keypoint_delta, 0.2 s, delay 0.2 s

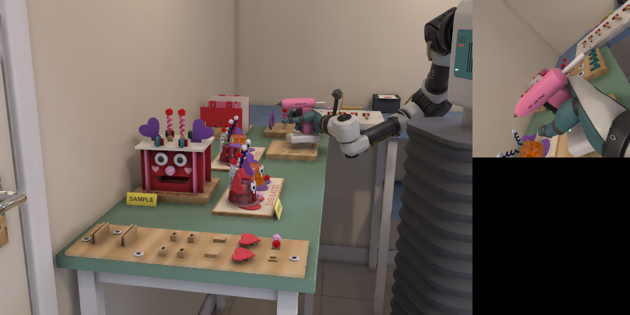R 173 319 1669, -97 7 25, 24 -3 97, 26, tips 11 -4 123, 20 38 112, 5 36 105, -8 23 73, -16 27 88. Base. Camera 434, 0 27 96, 100 0 0

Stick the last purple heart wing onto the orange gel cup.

R489446498511423542524457542t500500500i500500500m500500500r500501494l505499497 B500500500
